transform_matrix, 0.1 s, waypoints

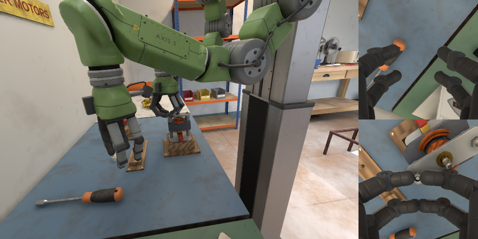R 304 29 961, 0 0 -100, -87 50 0, 5, tips 18 -11 129, 18 10 129, -18 7 127, -18 -6 127. L 412 273 981, 0 0 -100, -54 84 0, 45, tips 18 30 146, 18 -31 147, -18 -30 146, -18 30 147. Base. Camera 311 593 1174, -8 -93 -37, -99 11 -6
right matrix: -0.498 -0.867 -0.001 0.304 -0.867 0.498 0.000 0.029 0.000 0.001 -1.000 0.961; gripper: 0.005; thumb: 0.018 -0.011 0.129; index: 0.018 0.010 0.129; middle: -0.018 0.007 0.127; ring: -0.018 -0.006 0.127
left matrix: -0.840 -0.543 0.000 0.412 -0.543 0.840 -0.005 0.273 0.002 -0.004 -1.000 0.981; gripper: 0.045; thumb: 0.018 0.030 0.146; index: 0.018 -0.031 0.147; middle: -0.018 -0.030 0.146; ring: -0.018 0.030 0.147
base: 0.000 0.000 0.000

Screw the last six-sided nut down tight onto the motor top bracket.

right matrix: -0.668 -0.744 -0.002 0.307 -0.744 0.668 0.001 0.027 0.001 0.002 -1.000 0.961; gripper: 0.000; thumb: 0.018 -0.002 0.124; index: 0.018 -0.002 0.123; middle: -0.018 -0.002 0.123; ring: -0.018 0.002 0.123
left matrix: -0.836 -0.549 -0.003 0.412 -0.549 0.836 0.000 0.274 0.002 0.001 -1.000 0.981; thumb: 0.018 0.029 0.147; index: 0.018 -0.030 0.147; middle: -0.018 -0.029 0.147; ring: -0.018 0.030 0.146
